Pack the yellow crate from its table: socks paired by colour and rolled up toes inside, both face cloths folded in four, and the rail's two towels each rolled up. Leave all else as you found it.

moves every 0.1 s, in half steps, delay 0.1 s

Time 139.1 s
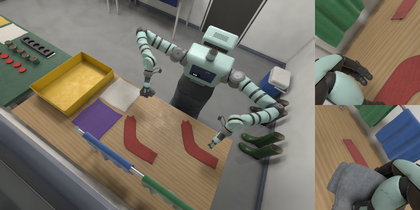C558 R500708405498600491480491402023t513522605i518557605m504557605e487661504 L608720320500600500567500574041t513487604i518434606m503434606e695674360

R495496505500502500500
hold
hold
hold
R503496503
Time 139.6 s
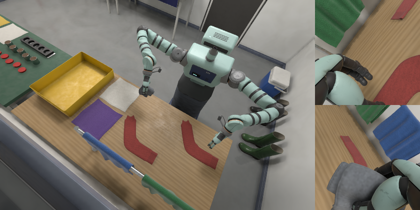C558 R499708406498600491479491403023t513522605i518557605m504557605e487661505 L607720320500600500567500574041t513487604i518434606m503434606e695674360

hold
hold
hold
hold
hold
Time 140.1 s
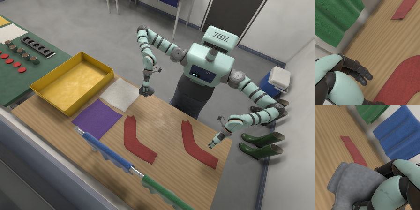C558 R499707406498600492479491403023t513522605i518557605m504557605e487661505 L607720320500600500567500574041t513487604i518434606m503434606e695673360

hold
hold
hold
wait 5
B501498500
B501497500
